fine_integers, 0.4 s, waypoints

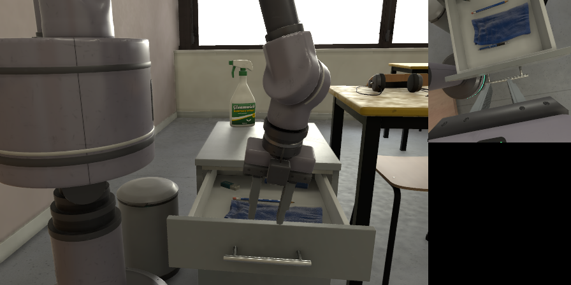R 284 -325 133, 4 29 -96, 82 -55 -14, 40. Camera -68 -812 430, 43 86 -26, 89 -45 -1
28416,-32519,13303,-25588,-13367,-2452,4043

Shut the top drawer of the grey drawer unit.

26593,-35306,8487,-25602,-13377,-2414,4043
